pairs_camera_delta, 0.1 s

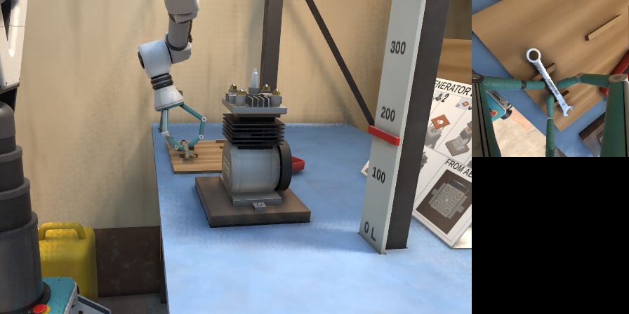R -141 -4 1244, 29 94 19, 66 -6 -75, 25, tips 0 -19 168, 17 10 167, -17 9 167. Camera 1121, 5 -96 -29

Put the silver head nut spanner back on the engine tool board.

position x=+0 y=-15 z=-4 rotation rx=-0.1 ry=+0.0 rz=-0.1 grip=+2 thumb thumb_x=+0 thumb_y=-3 thumb_z=+1 index index_x=-1 index_y=-1 index_z=+0 middle middle_x=+0 middle_y=+0 middle_z=+0
